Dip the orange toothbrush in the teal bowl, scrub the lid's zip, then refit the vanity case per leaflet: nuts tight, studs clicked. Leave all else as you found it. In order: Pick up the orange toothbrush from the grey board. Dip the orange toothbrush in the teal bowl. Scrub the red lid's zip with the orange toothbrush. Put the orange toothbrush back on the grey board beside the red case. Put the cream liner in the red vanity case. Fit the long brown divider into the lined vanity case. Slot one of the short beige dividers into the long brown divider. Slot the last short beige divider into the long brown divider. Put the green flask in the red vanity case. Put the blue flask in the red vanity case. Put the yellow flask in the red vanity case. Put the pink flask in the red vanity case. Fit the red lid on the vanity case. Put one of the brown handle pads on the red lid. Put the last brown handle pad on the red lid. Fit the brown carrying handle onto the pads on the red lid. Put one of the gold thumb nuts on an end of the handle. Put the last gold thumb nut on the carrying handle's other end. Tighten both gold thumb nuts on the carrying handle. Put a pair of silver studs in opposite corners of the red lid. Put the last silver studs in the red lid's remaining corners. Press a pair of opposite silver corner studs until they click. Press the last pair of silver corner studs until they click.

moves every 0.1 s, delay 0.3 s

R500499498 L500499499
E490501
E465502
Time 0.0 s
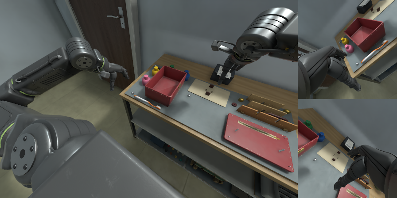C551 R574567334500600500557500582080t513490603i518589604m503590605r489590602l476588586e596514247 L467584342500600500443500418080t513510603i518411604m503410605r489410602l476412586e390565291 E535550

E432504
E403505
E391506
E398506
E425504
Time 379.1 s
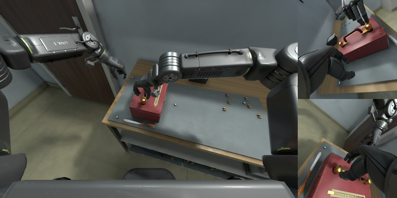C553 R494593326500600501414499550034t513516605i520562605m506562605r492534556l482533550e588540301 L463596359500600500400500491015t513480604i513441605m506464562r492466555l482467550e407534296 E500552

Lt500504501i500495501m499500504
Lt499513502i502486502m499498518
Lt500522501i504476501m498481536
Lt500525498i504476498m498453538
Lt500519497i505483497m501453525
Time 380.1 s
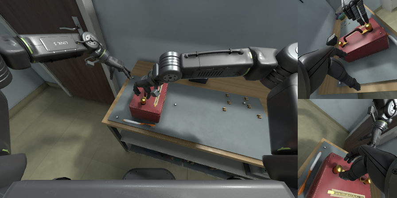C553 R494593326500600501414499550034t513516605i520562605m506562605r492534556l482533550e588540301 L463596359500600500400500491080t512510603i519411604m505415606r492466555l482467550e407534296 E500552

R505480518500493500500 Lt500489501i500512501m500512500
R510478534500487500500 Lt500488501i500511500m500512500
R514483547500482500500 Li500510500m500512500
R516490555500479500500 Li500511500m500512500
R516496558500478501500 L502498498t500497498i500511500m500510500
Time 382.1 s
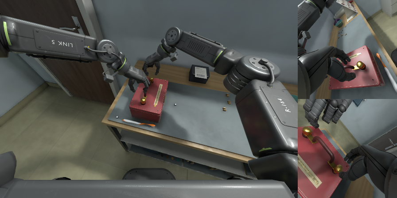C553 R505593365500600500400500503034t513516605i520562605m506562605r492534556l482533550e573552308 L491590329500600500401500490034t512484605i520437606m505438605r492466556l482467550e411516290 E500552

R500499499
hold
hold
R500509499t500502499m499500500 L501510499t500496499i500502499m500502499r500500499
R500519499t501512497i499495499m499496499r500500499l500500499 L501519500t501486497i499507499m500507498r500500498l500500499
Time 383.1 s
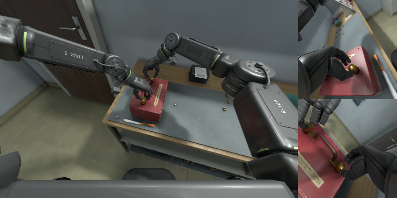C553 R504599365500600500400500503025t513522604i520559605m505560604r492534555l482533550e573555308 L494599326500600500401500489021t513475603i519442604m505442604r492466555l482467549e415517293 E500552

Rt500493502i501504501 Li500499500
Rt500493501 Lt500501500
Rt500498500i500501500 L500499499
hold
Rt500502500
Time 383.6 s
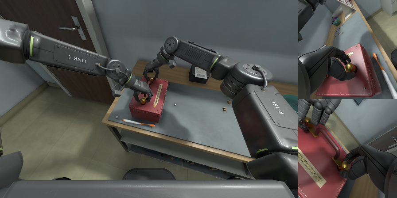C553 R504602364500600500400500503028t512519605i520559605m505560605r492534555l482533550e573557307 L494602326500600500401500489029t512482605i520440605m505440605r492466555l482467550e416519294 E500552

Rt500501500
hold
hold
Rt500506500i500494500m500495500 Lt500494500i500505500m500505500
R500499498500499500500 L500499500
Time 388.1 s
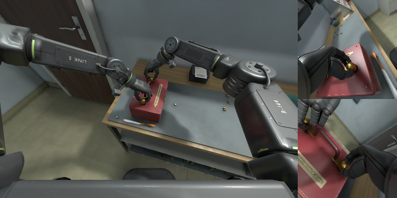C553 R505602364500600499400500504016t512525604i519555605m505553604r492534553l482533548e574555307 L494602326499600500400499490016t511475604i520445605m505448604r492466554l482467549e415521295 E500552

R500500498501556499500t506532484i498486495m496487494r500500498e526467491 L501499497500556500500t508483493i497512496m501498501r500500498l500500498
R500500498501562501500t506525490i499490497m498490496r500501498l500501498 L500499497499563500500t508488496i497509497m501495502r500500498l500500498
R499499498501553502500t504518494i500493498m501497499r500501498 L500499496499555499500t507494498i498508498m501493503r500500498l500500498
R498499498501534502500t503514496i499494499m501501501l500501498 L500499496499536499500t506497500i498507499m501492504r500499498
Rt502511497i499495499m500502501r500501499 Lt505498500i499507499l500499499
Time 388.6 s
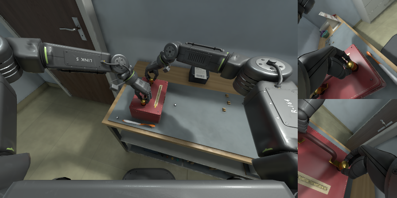C553 R505603364502600500410502544013t512526604i519555605m504549603r492534549l482534545e579551306 L494603327499600501405499530008t509469603i521444605m505454601r492466551l482467546e413531298 E500552

Rt502509498i498496499r500501499 Lt505499500i499505499m501492503
Ri499495498 Lt505498500m500498500r500499501l500500501
Rt504513496i498493498m501499499 Li499503499r500500502l500500502
Rt503513496i499494498m501498499 Lt504498500i500502500l500500501
R498499498t501505499i499498500m500499500 L497499497t501499500i500501500r500501500
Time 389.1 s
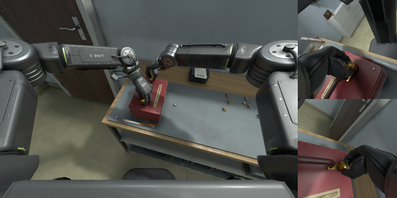C553 R505602364499600500434500575016t512525604i520556605m504551604r492535547l482535543e580541305 L494603326500600500424500565016t510474604i520444606m506446605r492465548l482466544e420539303 E500552

R497499496500498499500t500499500i500501500m499500500 L497499496500499500500t500500499i500499500m500499501r500500499l500500499
R497499496500482499500t500498500i500502500m500502500 L497499496500483500500t500501500i500499500m500498501e490492494
R497499497500463499500t500498500i500502500m500503500 L497499497500463500500t501502500i500498500m500497501r500500499l500500499
R498499497500445500500t501498500i500502500m500503500 L498499497500445500500t502502500i500497500m500496500r500500499
R499499497500435501500m501503501r500499502l500499502 L499499497500436500500t503502500i500498500m500497500r500500502l500501502
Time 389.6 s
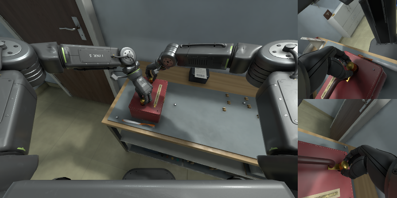C553 R504602364500600500433500574018t511524604i520557605m504552604r492536547l482535543e580541304 L494602326500600500423500564018t508475604i520444606m505446605r492465549l482466545e419539303 E500552

R499499498500445502500t501501500i500496500r500498508l501498507 L499498498500446499500t504495499i500504499m500503499r500501506l501501506
R500499498501465503500t501501500i500496500m501502501 L499498499500466498500t504484496i499510498m500509497r500501505l501501504
R500500499501484502500t501500500i500496500 Lt506469488i498517495m499516494r500500501l501500501
Rt501510498i499497499m500496499 L501500499t507460478i497522492m499519491r500500498l500500498
R501501499500513499500t503527490i498489496m500487495r500501499l500500499e507493498 L501500499501513500500t507463480i497520492m499517492e501501502
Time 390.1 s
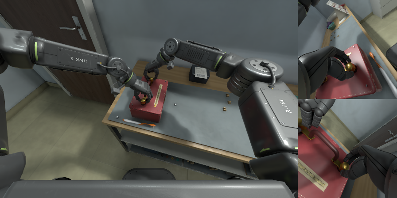C553 R504602364501600499400501510022t512522604i520557605m505556605r492534552l482533547e576553307 L494602325499600500400499496021t511477604i520443605m505444605r492466553l482467548e414525296 E500552

R501500499500537499500t504533486i498486495m499484493r500500497l500500498 L501500498501536501500t506467483i497518493m499514493r500500498l500500498e495541514
R501500499500555499500 L501500498500554500500t506473488i497514495m499512495r500500498l501499498
R500499499501562501500t504532484i498485494m499485492r500500498l501500498 L500500499499562500500t506481493i498509497m501507497r500500498
R499499498501555502500t502521492i498490497m500491496 L500499499499556499500t504489497i499505499m501503499r500500499l500500499
R500498498501536502500t499503499i499498500m501499500r500500501l500500501e495471498 L500499498499538499500t500498500i500502500m500501500r500500501l500501501
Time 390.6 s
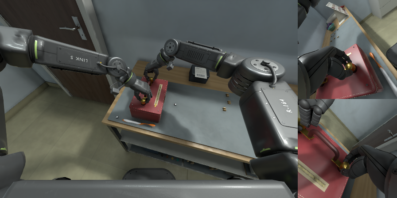C553 R504602364501600500403502525016t513525604i520554604m505554605r492534553l482533548e576552307 L494602325499600500401499511014t508474604i520446605m504448604r492466551l482467546e414524296 E500552

R499498498500510502500t499499500i500501500m501501500 L500499498500511500500t499501500i500501500m499500500
R499498498500480500500t499498500i500501500m501502500 L499499498500480500500t499501500i500500499m499499500l500500501
R499499499499457499500t500498500i500502500m500502500e500539504 L499499499501457501500t500501499i500499499m500498499
R500499499500442500500t500498500i500502500m500502500 L499499499500441500500t500502500i500497500m500497500
R500499499499438501500t499500500i500499500m500498500r500500502l500500502 L500499499500438499500t504499500i499502500m502499500r500500504l500500504e492449479
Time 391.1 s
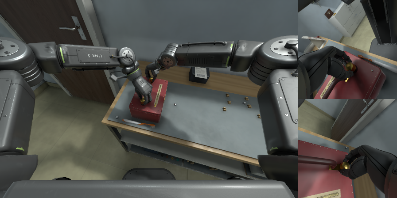C553 R504602363500600500430500572019t513523604i520555605m505556605r492534553l482533548e579538304 L494602325500600500421500562018t509476604i521444606m504447605r492466551l482467546e419538303 E500552

R500499498500452503500t500510498i499497499m500496499l500500501 L500498499500453498500t505492499m501503500
R500500498500473502500t502527490i498488496m500488495r500501500l500500499 L499498499500474498500t506475492i498511497m501511496r499499502l500500501
R500500498500489501500t505540479i497481493m499482491r500500497 Lt507462480i497518493m499518492r500500498l500500498
R500500499500501500500t506541475i498479491m499480489l501500498 L500500498500500500500t507461478i497521491m499517491l501500498
R500500499500522499500r500500498l501501498 L501500498501522501500t506465481i497519492m499516492r500500498l501499498
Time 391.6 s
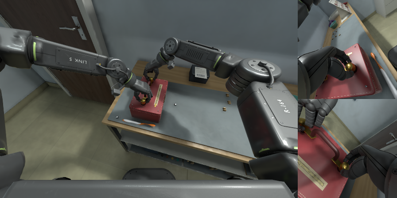C553 R504602364500600500400500506019t513523604i520555605m505555605r492534555l482533550e575553307 L494602325500600500400500493018t511476604i520444605m505445605r492466554l482467550e414524296 E500552

R500500499501545499500t505539476i497481492m500481490r500500498 L501499499501545501500t505472487i498517494m501512494r500500498l501499498
R499500497501559500500t505536480i494486495m497483492r500500498l500500498e523466492 L501499499500559500500i498514495m501511495r500500498
R499500497501562501500t506529487i494490496m495485494l500500499 L500499499499563499500t504478492i500511497m501509497
R500499499501548502500t504514496i499495499m497493498 L500499498499549499500t502490497i499505499m500505498
R500498500501528502500t501500500i502499499m502500500r500500501l500500501 L500498498499529499500t501500500i499500500m499501500r500500501l500500501
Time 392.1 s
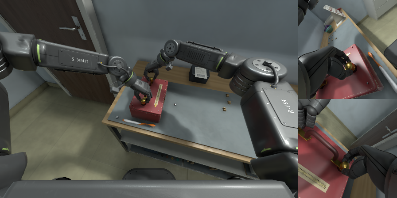C553 R505602364502600500405502532015t510526603i523552604m510555604r492534551l483534547e577552306 L494603326498600501402498518014t510473604i519445605m504447604r492466551l483466546e413528297 E500552

R500498499500498501500t500499500i502499499m503501500 L500498498500498500500t501501500i499499500m499500500
R500499499500470500500t500499500i502501500m502502500 L500499499500470500500t500501500i499498500m499499500
R500499499500449499500t500499500i501501500m501502500 L499499499500449500500t500501500i500498500m499498500
R500499499500437500500t500497500i502503500m502503500 L499499499500437500500t500503500i500496500m499496500
R499499498500442502500t501501500i496501501m497500500r500500504l500499503 L499498498500442499500t504499500i501504500m502499500r500500504l500501503
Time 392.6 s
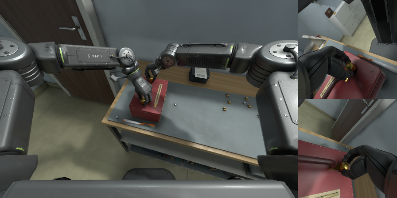C553 R504602363500600500428500570019t511523604i524553604m508557605r492534551l482533546e580541304 L494602325499600500419500559018t509476604i519443605m504446605r492466551l482466546e419538303 E500552

R499499498500461503500t503517495i494494499m496493498r499500503 L499498498501462498500t504499500i501504500m503499500
R500500498500480502500t505533486i493485496m496484494r499501500l500500501 L500498498501482498500t503499500m502499500l500501503
Rt507543474i495478491m498479490r500500498l501500498 L500499499500494499500t501495499m501502499
R499500499501508499500t507541475e504494499 L500500499500508500500t502479493i499509497m500509497r499500498l500500499
R499500499501532499500t506539476i498477490m497481491r500500498l501501498 L500500499500531501500t505465483i498516494m499516493l500500498
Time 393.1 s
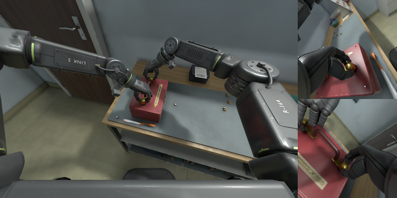C553 R504602364500600500400500505018t512525604i521555605m506556604r492534554l482532549e575554307 L494602325500600500400500491020t512477604i520444605m505444605r492466555l482467549e413524295 E500552

R500500499501552499500t506539477i500480491m496483492r500500498l501500498 L501500499500551500500t506461478i497520492m499517492l501500498
R500500499501562501500t506535481i500483493m497485494r500500498e518460492 L501500499499562500500t505467483i497517493m499514493r500500498l501500498
R499500499501558502500t505529487i498486495m501491496r500500498l500500498 L501499499499559499500t506466482i497519493m499516493r500500498l501499498
R499499498500540502500t505523491i498490497m500493498r500500498l500500498 L500499498499541499500t506469485i497517494m499515494r500500498
R499499499500520502500t505519494i498492498m500495499r500500498e495483499 L500499498500521499500t505472487i498514495m500512495r500500498l500500498
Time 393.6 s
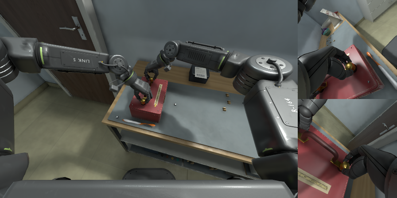C553 R504602364502600500408502539014t510526604i521553605m504553603r492534551l483533546e578550306 L494602326499600500403499525015t511473604i520445605m505446604r491467553l482467548e412531298 E500552

Rt505515495i498494498m501497499r500501498l500501499 Lt505477490i498512496m502508496r500500498l500500498
Rt504513496i498495498m500498499 L500499498500502500500t504482493i499509497m502506497r500500498
R499500499t503511497i499496499m500499500 Lt503485495i499508498m501504498r500499498l500500498
Rt503514496i499493498m500498499r499501499l500501499 Lt502487496i499507498r500499498l500499498
Rt504520493i499490497m500494498 Lt502488497m500504499l500500499
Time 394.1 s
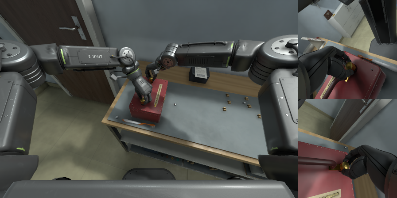C553 R504602364499600500434499575016t510525604i520554605m505554604r492534548l482533544e579538304 L494602325500600500424500565015t511474604i520445605m504447604r492467550l482467545e418540303 E500552

Rt502510498i499495499m500497499 Lt501494498i499503499m500502499
R500499499t500499500i499500500m500501500r501499501l500499501 L501499498t500499500i500499500m501500500r500501501l500500501
R500499499500488499500i499502500 L501499499501488501500t500501500m500499500l500500501
R500500499499469499500t500498500i500502500m500502500 L500499499501468501500i500498500m500498500
R500500499499451499500t500498500i500503500m500503500 L500499499501450500500t501501499i500497500m500497500e476475483
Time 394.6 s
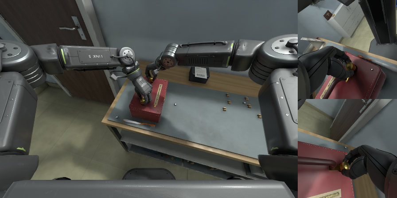C553 R504602364499600500434499575017t510525604i521554605m505554604r491535547l482535543e579538304 L494602325500600500424501565017t511475604i520444605m505447604r492466548l482466544e419540303 E500552

R500499499500438500500t500498500i500503500m500503500 L499499499500438500500t501502499i500496500m500496500
R500499499500440502500t502503500i500501500m500497501r499500507l500499506 L499499498500441499500t502500500i500504500m500502501r500500506l501501506
R500499498500458503500t504515497i499493499m500495499 L499498498500459498500t503486497i499507499m500505499l501501505
R500500498500479502500t502501500i500500501m500501500 Lt504470489i498516496m500514495r500499502l501500502
R500500498501492500500i500496500m500501500 L500499499500493499500t506458476i497520491m499519490r500499498l500500498
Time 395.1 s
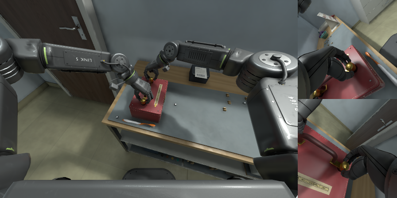C553 R505602364502600499404502528024t510522604i520558605m505558604r492534548l482534544e579548306 L494603326498600500401498514024t511478604i520441605m505443604r492467549l482466545e413532299 E500552

R499500498501506499500t502515495i499494498m500493498l501500500 L501499499500506500500i497520491
R500500499501529499500t504532486i498485494m500484494r500500498l501501498e517485495 L502499499500529500500t507462478m500517491r500500498l500500498e497513505
R501500499500550499500t507543474i497480491m499479489 L502499500500550500500t507465481i499520492m503513493r500500498l501499498e500552518
R500499499501560501500t508541476i497482492m499482491r500500498l501500498 L503499499500561499500t505469484i500519493m503512494r500500498
R500499498501559502500t506533483i498485494m498485493r500500498l500500499 L501499498499560499500t503476490i500513497m500509496l500500499
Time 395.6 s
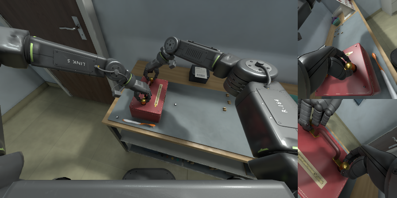C553 R505602364501600500400501506018t511524604i520554605m505554604r492534555l482533550e574554308 L494603325500600500400499492013t511473603i518444605m501449603r492466552l482467547e413523295 E500552

R500498498501542503500t502513496i500494498m499494498r500501500 L500498498500543499500t501490497i498504499m500504498r500500501
R500498499500521502500t499499500i501500500m501501500r500500501l500500501 Lt501500500i497499500m499500500l500501501
R499498499500492500500t499498500i500501500m501502500 L500498498500492500500t501501500i498498500m499499500
R499498499500467499500t499498500i500502500m500502500 L499499498500467500500t500501500i498498500m500498500l500500501
R500499499500449499500t500499500i500502500m500503500e498549506 L499499499500448500500t500501500i499497500m500498500
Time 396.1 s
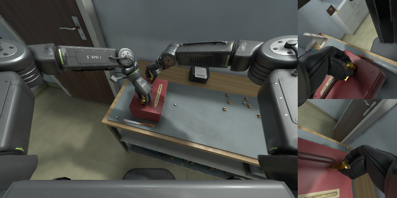C553 R504602364500600500430500572016t512525604i520554604m505553604r492534552l482533547e579538304 L494602326500600500421500561016t512474604i520444605m505447604r492466550l482467545e418539302 E500552

R500499499500438500500t500499500 L499499499500438500500t501502500i499496500m500497500
R501500498500444502500t501501500i500497501m500497501r500500502l500500502 L500498499500445499500t501500500i502504500m501499500r500500504l500500504
R500500498500463503500t501500500i500497501m500497501 L500498498500464498500t501500500i502504500
R500500498500482502500i500497501m500497501 Lt501500500i502504500m501499500
Rt501509499i499497499m500498499 L500500498500494499500t501499500i501500500
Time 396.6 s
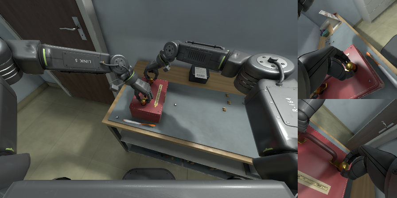C553 R504602364502600500403502525023t511521604i520557605m505557604r492534554l482533548e578549306 L494603326498600500401498510023t512477604i517440605m504444605r492466551l482467546e412533298 E500552

R501501499500511499500t503525491i498490496m499491495r500500498l500500498 L500500499500511500500t502482495i499508498m500507498r500500499l500500499
R501501499500534499500t503529488i498487494m499488493l501500498e520484494 L500500499500534501500t504467485i498516494m499516493r500500497l501500498e494520505
R500500499500553499500t504526489i499488495m500490495r500500497 L501500499500553500500t506458475i497522491m499521490e505550518
R500499498501562501500t504528488i498485495m500487495l501500498 L502499499500562499500t506462477i497523490m499517491l501500498
R500499498501557502500t503520493i499489497m500491497l500500499 L501499499499558499500t504474488i498515495m500511495
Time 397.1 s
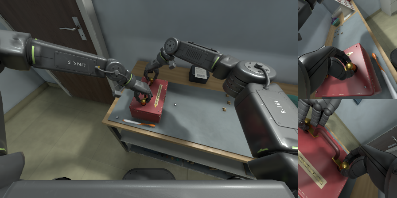C553 R504603364500600500400500508016t512525604i519554605m505553604r492534555l482533549e574555307 L494603325500600500400500494017t513475604i520444605m505446604r492466555l482467549e412525296 E500552

R499498498501538502500t500505499i499498500m499498500r500500501l500500501 L500498499500539499500t501494498i501503499m501502499r500500501l500500501
R499498498500513502500t500499500i500501500m499501500 L501498498500514500500t499501500i502500500m502498500
R499498498500483500500t500499500i499502500m500502500l500500501 L500498498500483500500t499502500i501499500m501497500
R500499499499459499500t500499499i499502499m500502499 L500499498500459500500t500501500i501498500m501497500
R500499499499443500500t500499500i500502500m500502500 L499499499500443500500t500501499i501498500m501497500
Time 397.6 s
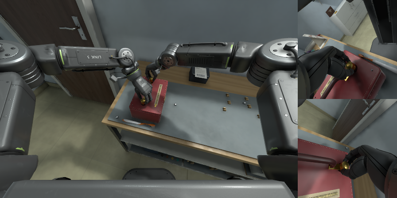C553 R504602364500600500431500573017t512524604i520555605m505553605r492534553l482533548e580540304 L494602326500600500422500563016t513474604i519443605m504447604r492466553l483467548e418540303 E500552

R500499499499437501500t501500500i500499500m501499501r500500502l500500501 L499499499500437500500t501501500i501502500m501499501r500500502l500500501
R499499498500450503500t501507499m501499500 L500498498500451499500i500504500m501502501
R500499498501471503500t503525491i499489497m500490496r500500499l500500499 L500497498500472498500t500502501
R500500498501488501500t505539480i498482493m499483491 L500499498t500496500m500501500
R500501498500499500500t506541475i498480491m499481489l501500498 L500500499501499500500t502478493i499510497m499508497r500500498l500500499
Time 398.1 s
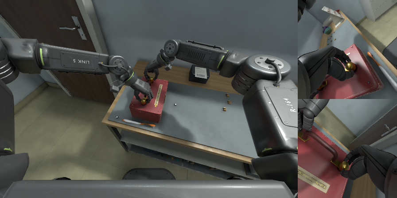C553 R505602364502600499402502518021t512522604i520557605m505555605r492534555l482533549e578550306 L494603326498600500400498504022t512477604i520442605m505444604r492466554l482467549e412532298 E500552

R499500499500520499500t506540476i497479491m500480490r500500498l501500498e512489497 L500501499501520500500t505463481i498518493m499515492l500500498
R499500499500543499500t507539477i497480492r500500498 L501500499500542500500t506460477i497521491m499517491r500500497l501500498
R499500499501558499500t507536480i497482494m500482492r500500498l500500498 L501500499499557500500t506462478i497522491l501500498
R500500499501561501500t506533483i500484495m502487494r500500498l500500498 L500499499499562499500t506465481i497521492m500515493r500500498l501500498
R499500498501549502500t503529487i499487496m501490496r500500498e500460495 L500499498499551499500t505468484i498520492m502513494r500500498
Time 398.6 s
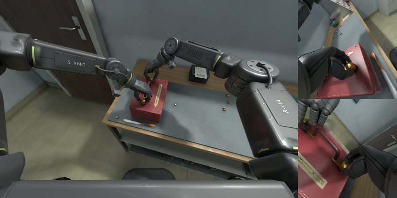C553 R505602364501600499401501513015t511526604i519554604m503553604r492534553l483533547e574554307 L494602326499600500400499499015t512474603i520445605m505448604r492466554l482467548e412526296 E500552

R499500497501530502500t502524490i498490497m498491496r500500498l500501498 L500499497499532499500t505474489i496515495m502510496r500500498l500500498
Rt501518494i498493498m500494498r500500498 Lt504480492i498512496m501507497r500500498l500500498
Rt502514496i499495499m501496499r500501498 Lt504485495i497509497m500505498r500500498
Rt502512497i499496499m501497499l500501499 Lt504489497i498506498m500502499r499500498l500499498
Rm500498499 Lt504492498i498505499m500501500
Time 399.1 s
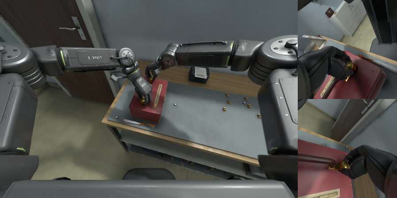C553 R504602364500600500432500573015t512525604i520554605m504553604r492534550l482534544e579538304 L494603326500600500423500563014t511474604i521446605m505448604r492466551l483467546e418541303 E500552

Rt501509497i499497499 Lt503494499i499504499r500499499
R499500498t500503499i500499500m500499500 Lt501498500i500501500m500501500r501500500l500501501
R499499498500497500500t500499500i501500500m500500501l500499501 L499499498501497500500t500499500i501500500m500500499r501500501l500501501
R499499498500482500500t500499500i500501500m500501500 L499499498501481500500t500500499i500499500m500499500
R500500499500463499500t500498500i500502500m500502500 L499499498501462500500t500501500i500498500m500498500
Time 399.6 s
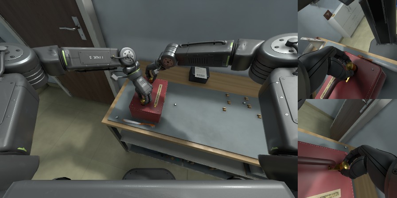C553 R504602364500600500433500575017t512524604i520555605m505554604r492535548l482535543e579537304 L494602325500600499424500565016t511475604i520445605m505448604r492466548l482466544e419542303 E500552

R500500499500447499500t500498500i500503500m500502499 L499499499500446500500t501502500i500497500m500497500e474472481
R500499499500437500500i500502500m500502500r500499502l500500501 L499499499500437500500t502502500i500498500m500497501r499500502l500500502
R499499498500445502500t501501500i500499500m500501500r500499507l501499506 L499498499500446499500t503491498i499505499m500502499r499500506l500500505
R500499498500464503500t503520494i499491498m500491497r500500506l501499505 L499497498500466498500t504475491i498514496m500511496r499499504l500500503
R500500498t505536484i498482494m499483493r499501502l500500502 L500498498t506462480i497521492m500519491r500499500l500499500
